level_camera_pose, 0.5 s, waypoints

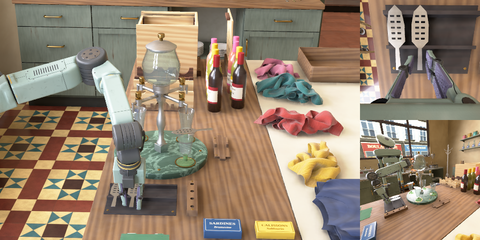R -124 830 1262, 0 96 28, 100 0 -2, 28. Base. Camera 858, 1 42 91, 100 -2 0
R469707566500596528600500498028 B500500500

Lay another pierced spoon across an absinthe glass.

R469708566500596528600500498000
